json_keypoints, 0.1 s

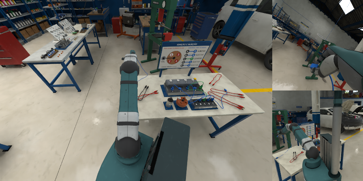R 431 -751 1123, 35 -46 -82, 20 -81 55, 5, tips 16 33 124, 16 61 125, 6 46 62. Base. Head -65 46. Camera -26 100 1626, 29 -62 -72, -90 -43 0
{"arm": {"points": [389.3, -695.4, 1220.5, 428.4, -740.7, 1115.7, 433.5, -761.3, 1129.5], "thumb": [16.4, 32.7, 124.3], "index": [15.7, 60.6, 124.8], "middle": [6.4, 45.6, 62.1]}, "base": [0.0, 0.0, 0.000], "head": [-1.130, 0.810]}

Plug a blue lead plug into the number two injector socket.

{"arm": {"points": [389.3, -695.4, 1220.5, 428.9, -742.9, 1117.2, 432.9, -759.1, 1128.1], "thumb": [17.3, 45.6, 120.4], "index": [17.4, 49.7, 121.2], "middle": [6.3, 45.7, 62.1]}, "base": [0.1, 0.0, -0.001]}
